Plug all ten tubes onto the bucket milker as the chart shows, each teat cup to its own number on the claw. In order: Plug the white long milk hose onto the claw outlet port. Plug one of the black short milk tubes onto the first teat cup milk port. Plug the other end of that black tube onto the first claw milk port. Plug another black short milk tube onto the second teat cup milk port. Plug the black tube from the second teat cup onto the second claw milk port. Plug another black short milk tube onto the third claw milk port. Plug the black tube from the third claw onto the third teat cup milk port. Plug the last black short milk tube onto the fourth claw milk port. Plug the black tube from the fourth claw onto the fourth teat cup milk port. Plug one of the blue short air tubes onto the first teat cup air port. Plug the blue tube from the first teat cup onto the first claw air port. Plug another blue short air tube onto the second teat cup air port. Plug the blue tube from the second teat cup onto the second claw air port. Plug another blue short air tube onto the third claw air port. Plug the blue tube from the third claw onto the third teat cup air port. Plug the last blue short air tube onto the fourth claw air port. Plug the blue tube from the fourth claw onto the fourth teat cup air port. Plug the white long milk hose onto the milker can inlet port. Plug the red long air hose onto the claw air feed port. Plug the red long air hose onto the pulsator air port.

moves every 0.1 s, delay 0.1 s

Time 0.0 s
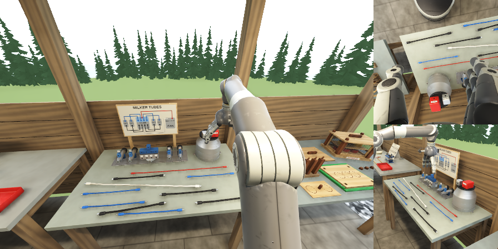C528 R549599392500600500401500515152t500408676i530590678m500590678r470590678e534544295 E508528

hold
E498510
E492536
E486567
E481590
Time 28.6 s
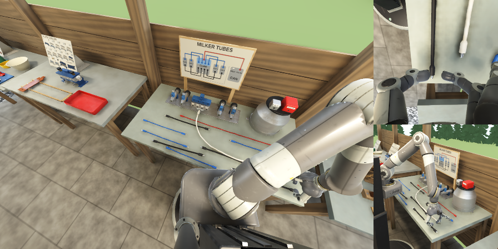C556 R655704272506600505536493593024t500475658i530624657m500523660r470624657e600554294 E502556

hold
hold
R500499500
R501503499
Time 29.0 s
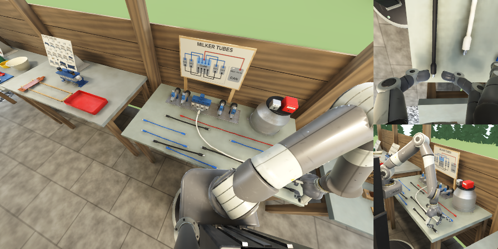C556 R657705271507600505536493593024t500475658i530624657m500523660r470624657e601555293 E502556

R502509499
R502515498500499500500
R503520498e513514500
R502520498
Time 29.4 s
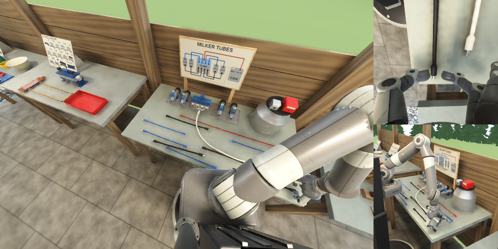C556 R657709271507600505535493593024t500475658i530624657m500523660r470624657e604557292 E502556

R500517500
R500510500
R500504500
hold
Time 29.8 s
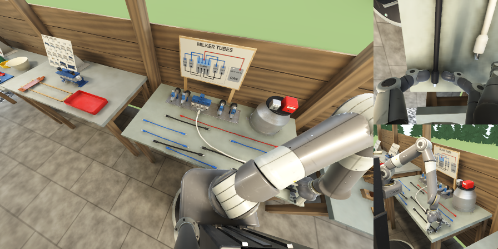C556 R658716270507600505535493593024t500475658i530624657m500523660r470624657e608562292 E502556

hold
Rt500504501m500495500
hold
Rt500504501m500495500
Rt500503501m500495500
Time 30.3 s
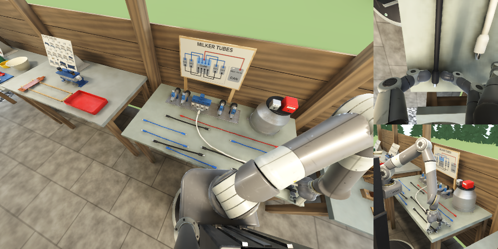C556 R658716270507600505535493593018t500478657i530624657m500519660r470624657e609562292 E502556

Rt500499501m500499500
Rt500504497i500497503m500489494r500497502
Rt500511493i500493506m500479487r500493506
Rt500516490i500493506m500473481r500492506
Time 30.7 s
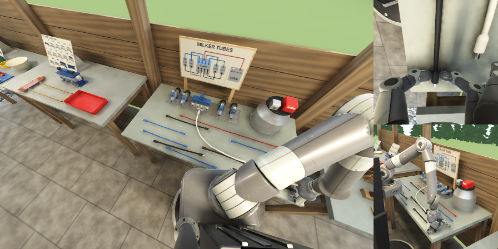C556 R658716270507600505535493593014t500479657i530624657m500516660r470623658e609562292 E502556

R500496500i500492506m500475484r500492506
R500488500t500517491i500492506m500474484r500492506
R500480500i500492506r500492505
R500475500i500492505r500492505
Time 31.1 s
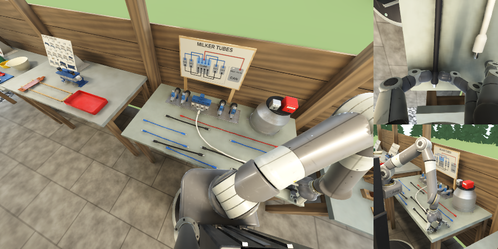C556 R658714270508600505535493593010t500481656i530614665m500514659r470614665e607561292 E502556

R500480500i500492505r500492505
R499491500i500492505r500492505
R500498500i500492505r500492504
Ri500494503r500491504
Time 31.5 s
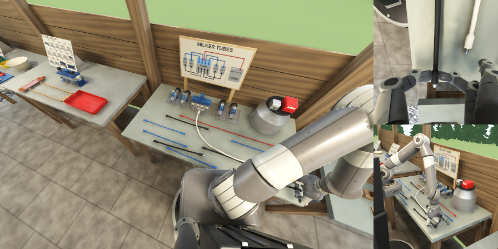C556 R658706270508600505535493593010t500481657i530605672m500514659r470604672e603556293 E502556

hold
hold
R501490500499499501500i500497501
R501477499
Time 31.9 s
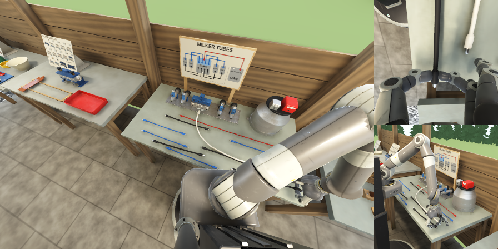C556 R658706271508600505535493593010t500481657i530598675m500514659r470595675e603556293 E502556

R501461499500499501500
R501449499499499501500e471477504
R502440499499499502500e466476504
R503435501499499503500
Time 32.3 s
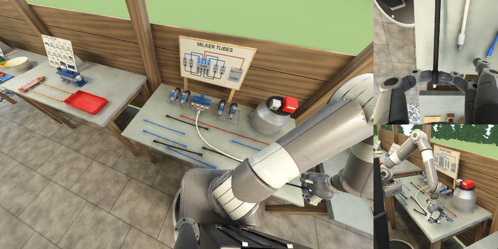C556 R658691270507600504534494594010t500481657i530596676m500514659r470595676e593548294 E502556

R503433499498499503500
R503433498498498503500
R502433499498498503500
R500434501498498503500e473484488
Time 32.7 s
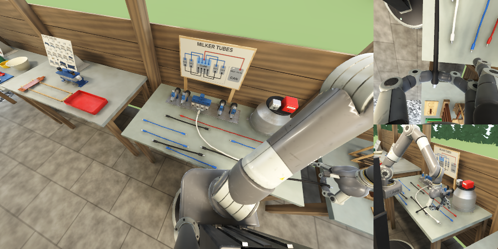C556 R659661270504600502531496595010t500481657i530596676m500514659r470595676e578537291 E502556

R491437506499497503500e469483485
R479443513499495503500
R466460520499492503500
R456477526499490503500
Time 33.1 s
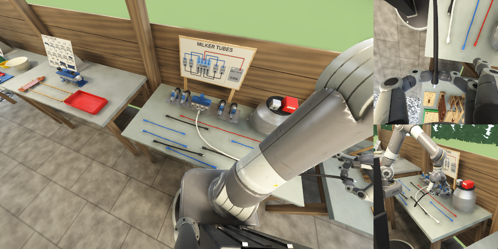C556 R655634273502600501527499596010t500481657i530596676m500514659r470595676e562528282 E502556

R452490529500490503500
R450497529500490503500
R448500530500490502500
R445501533501490502500
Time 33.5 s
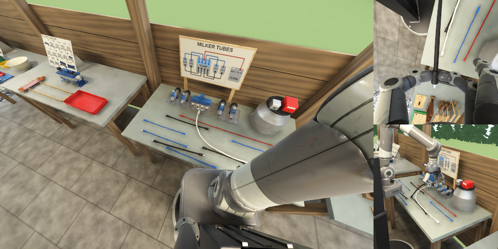C556 R635628285499600500512500599010t500481657i530596676m500514659r470595676e547522261 E502556

R442501534501489503500
R441501535501488503500
R441501535501488502500
R441501534501489502500e493503485
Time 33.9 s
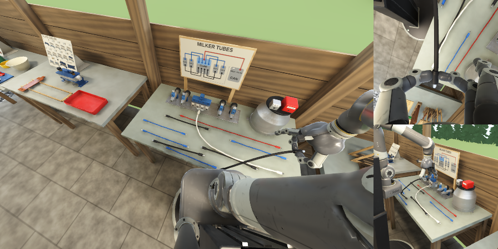C556 R610628300498600501495499600010t500481657i530596676m500514659r470595676e541524240 E502556

R441501534501489502500e487500498
R441502535501489503500e484499506
R441502535501488503500e488499507
R441501534502488503500e496499505
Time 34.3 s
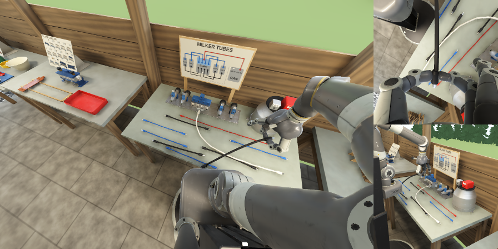C556 R588629313497600501481498598010t500481657i530596676m500514659r470595676e535524237 E502556

R442501534502489502500
R442501534502489502500
R441501535502488503500
R441501535502488503500
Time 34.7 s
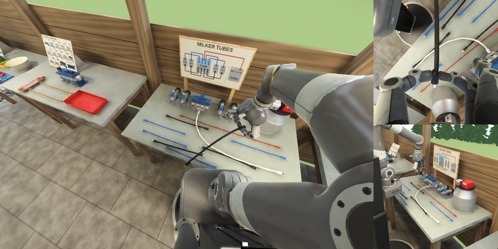C556 R560629330495600502462496593010t500481657i530596676m500514659r470595676e535524241 E502556

R441502535502489502500
R441502535502489502500
R441501535502489503500t500517489i500499500m500474484
R441501534502488503500
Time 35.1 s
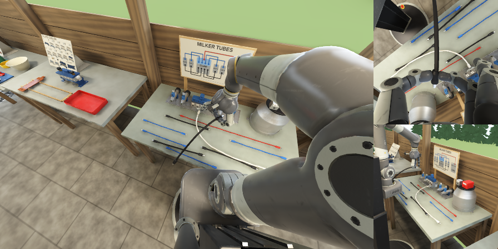C556 R534630345494600503447494585010t500481657i530596676m500514659r470595676e537522252 E502556

R441501534502488502500
R441501535503489502500
R440501535503489502500
R440501534502488502500
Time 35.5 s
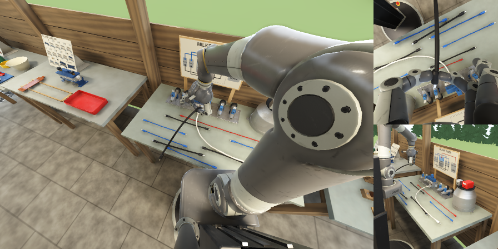C556 R509630360492600503434492574010t500481657i530595676m500515659r470595676e535522269 E502556

R441502534502488502500
R441502535503489502500
R441501535503489502500
R441501534502488502500
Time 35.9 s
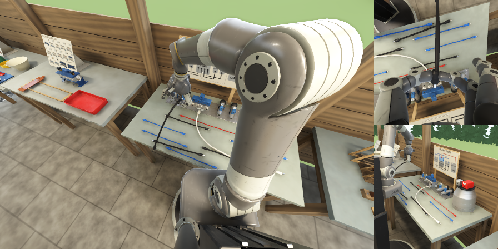C556 R483631375490599504422490562010t500481657i530595676m500515659r470595676e529527288 E502556

R442503535502488502500
R443506537503489503500
R449513540504490504500
R460523544504491505500
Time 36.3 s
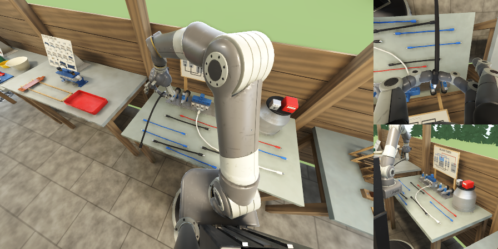C556 R458632391488599505413487547010t500481657i530595676m500515659r470595676e519537308 E502556

R475535547504493507500
R492545546505496509500
R506551542505498510500
R513554539505500510500
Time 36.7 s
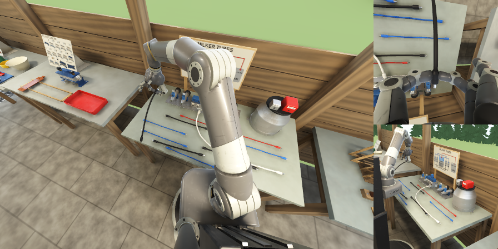C556 R447646410480598508410478537010t500481656i530595676m500515659r470595676e514552325 E502556

R515556537504500509500
R513559533503500508500
R513561529503501508500
R512562527504501507500
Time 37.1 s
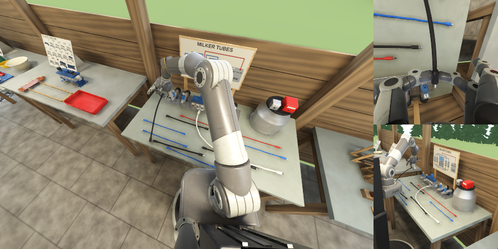C556 R452670426469594512413466535010t500481656i530595676m500515659r470595676e519567338 E502556

R511561524504500505500
R509557520503501503500
R507549516503501502500
R505535511503501501500
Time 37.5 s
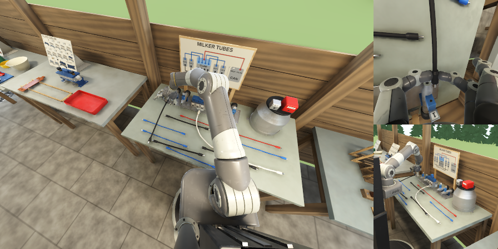C556 R456696436463591516415459535010t500481656i530595676m500515659r470595676e523585349 E502556

R504522506
R502510503
hold
hold
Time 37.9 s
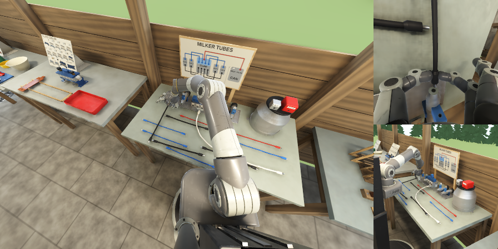C556 R458707440462591518416458534010t500481656i530595676m500515659r470595676e524594351 E502556

hold
R503501503
R505503506
R504502507
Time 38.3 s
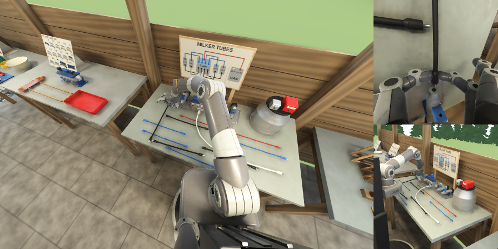C556 R459707441462591519416458534010t500481656i530595676m500515659r470595676e524594352 E502556

R503500506500501500500
R502499505
R502500505
R502501505
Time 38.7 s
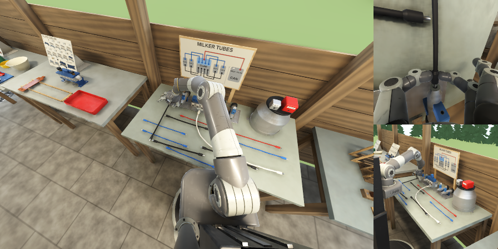C556 R460707443462591519416458535010t500481656i530595676m500515659r470595676e524596352 E502556

R503501505
R504500507
R505500509
R505500510
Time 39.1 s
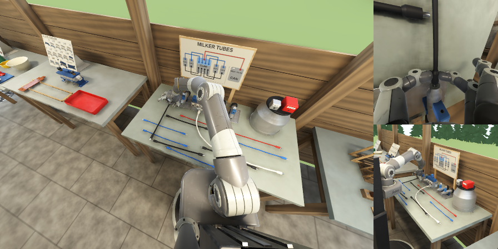C556 R460707445462591519416458535010t500481656i530595676m500515659r470595676e524598353 E502556

R505499511
R507499513
R508499514t500516491m500473482
R508499514
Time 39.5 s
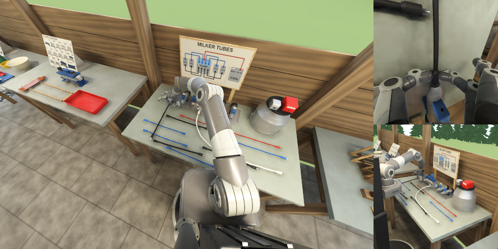C556 R461707447462591519416458535010t500481656i530595676m500515659r470595676e523600354 E502556

hold
hold
R503499505
R501499500
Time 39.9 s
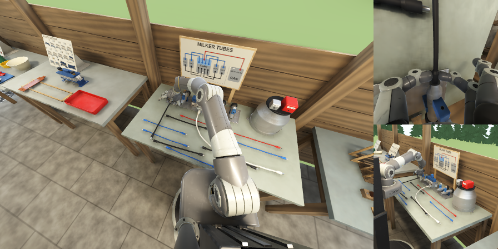C556 R461707447462591519416458535010t500481656i530595676m500515659r470595676e523601354 E502556

R500499498
R500500498
R500500498
hold
R500500498
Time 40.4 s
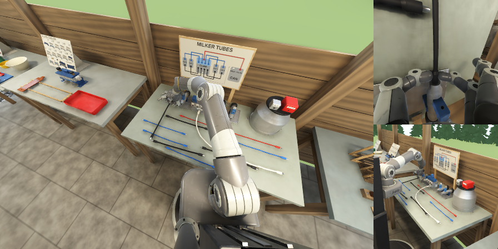C556 R461707446462591519416458535010t500481656i530595676m500515659r470595676e523599353 E502556

hold
R499500498t500512493m500479487
Rt500504498m500492497
R500500498t500499500m500500501
